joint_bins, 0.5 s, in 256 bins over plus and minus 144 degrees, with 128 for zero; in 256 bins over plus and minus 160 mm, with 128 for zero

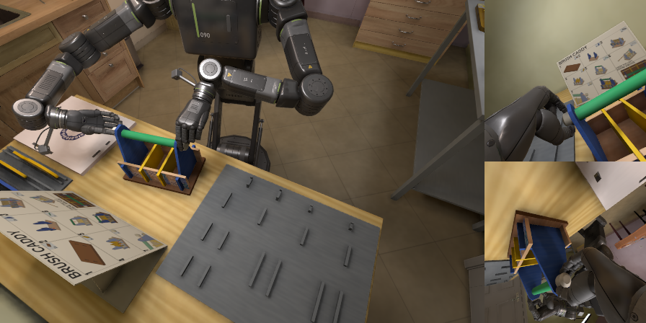R joints 60 51 -59 64 133 -103 131, 463 -246 176, 7 100 -1, -69 5 -72, 23, tips 14 26 125, 22 64 126, 4 65 125, -12 59 121, -28 60 109. L joints 68 26 -81 121 10 -86 86, 476 -9 185, 41 -17 -90, -91 6 -42, 14, tips 15 -25 124, 15 -64 125, 7 -45 63, -10 -43 56, -22 -42 51. Torso joints 347. Base. Camera 868 255 720, -56 -12 -82, -19 98 -1

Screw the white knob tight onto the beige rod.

121 139 133 148 121 152 107 108 129 120 128 128 137 127 128 136 128 128 138 128 128 138 128 128 128 128 128 128 128 128 1 128 128 128 128 128 128 128 128 128 128 128 128 128 128 128 127 128 128 128
